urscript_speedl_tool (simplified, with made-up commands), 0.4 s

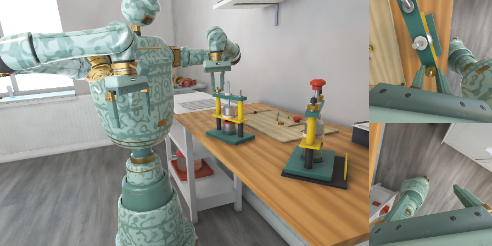R -159 161 641, 1 100 0, -55 0 -84, 110. L 133 154 1021, 0 100 0, -100 0 -5, 27. Base. Camera 1241, -2 28 96, 100 7 0

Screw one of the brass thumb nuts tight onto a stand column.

right: speedl(in_tool([0.000, 0.000, 0.000, 0.00, 0.00, 0.00]), a=5)
right: rq_move(0)
left: speedl(in_tool([0.000, 0.000, 0.003, 0.00, 0.00, -0.06]), a=5)
left: rq_move(168)
set_base([0.000, 0.000, 0.000])
